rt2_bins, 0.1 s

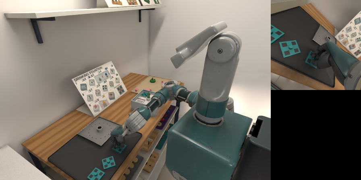R 435 38 911, 0 0 -100, 98 22 0, 7, tips 15 36 124, 24 56 125, 6 58 125, -10 40 62, -21 39 56. Base. Camera -43 392 1565, 61 -63 -48, -73 -68 -3

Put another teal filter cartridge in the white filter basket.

0 130 125 138 128 128 128 255 128 128 128 128 128 128 128 128 128 128 128 128 128 128 128 128 128 128
